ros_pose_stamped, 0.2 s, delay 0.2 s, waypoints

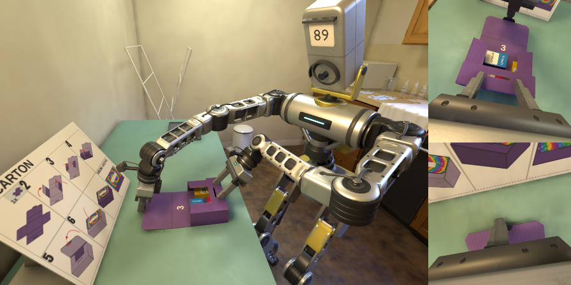R 675 -198 20, 26 -11 -96, -41 -91 0, 0. L 436 -92 71, 60 -26 -76, -40 -92 0, 66. Base. Camera 777 364 526, -51 -74 -44, -83 56 3
right_pose: {position: {x: 0.6754, y: -0.1980, z: 0.0200}, orientation: {x: 0.968, y: -0.206, z: 0.139, w: 0.028}}
right_gripper: {position: 0.0000}
left_pose: {position: {x: 0.4358, y: -0.0916, z: 0.0713}, orientation: {x: 0.917, y: -0.193, z: 0.341, w: 0.072}}
left_gripper: {position: 0.0658}
base: {forward: 0.0000, left: 0.0000, turn_left: 0.000}

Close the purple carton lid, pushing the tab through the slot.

right_pose: {position: {x: 0.6463, y: -0.1845, z: 0.0710}, orientation: {x: 0.977, y: -0.207, z: 0.052, w: 0.012}}
left_pose: {position: {x: 0.4355, y: -0.0907, z: 0.0636}, orientation: {x: 0.918, y: -0.199, z: 0.335, w: 0.071}}
base: {forward: 0.0000, left: -0.0001, turn_left: 0.000}
